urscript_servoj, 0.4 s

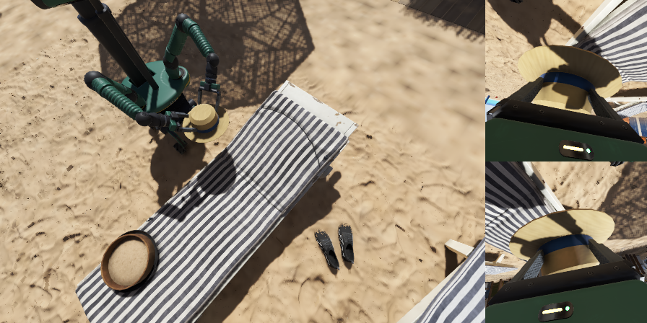R joints 34 26 36 90 36 56 -88, 583 -78 670, 28 68 -68, -93 38 -1, 103. L joints 48 35 62 89 15 50 -74, 584 63 670, 27 -68 -68, 93 37 1, 105. Torso joints 158. Base. Camera 1249 -292 1532, -28 23 -93, 76 65 -7
servoj([0.5959, 0.4562, 0.6302, 1.5628, 0.6247, 0.9847, -1.5426]) # right
rq_move(15) # right
servoj([0.8319, 0.6182, 1.0765, 1.5590, 0.2634, 0.8790, -1.2854]) # left
rq_move(11) # left
set_torso([0.158])
set_base([0.000, 0.000, 0.0000])

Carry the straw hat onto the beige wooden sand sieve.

servoj([0.5858, 0.4710, 0.6401, 1.5528, 0.6228, 0.9990, -1.5552]) # right
rq_move(21) # right
servoj([0.8177, 0.6327, 1.0819, 1.5507, 0.2635, 0.8883, -1.2942]) # left
rq_move(15) # left
set_base([-0.004, -0.017, 0.0000])
